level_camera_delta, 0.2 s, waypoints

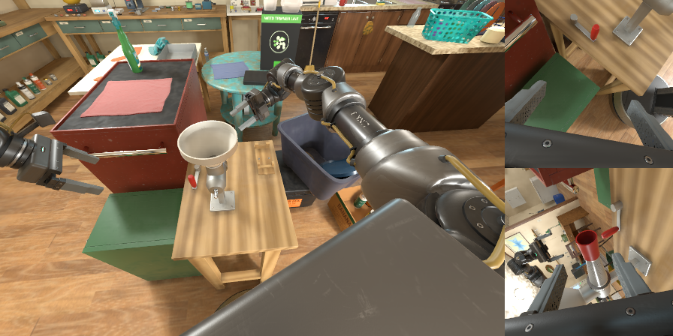R -54 415 588, -78 34 -53, 38 92 4, 62. L -408 373 299, 44 85 28, 54 -1 -84, 110. Base. Head -28 50. Camera 607, 0 76 65, 100 0 0

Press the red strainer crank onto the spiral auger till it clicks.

R500500500500500500500 L499498502500502503500 B500500500
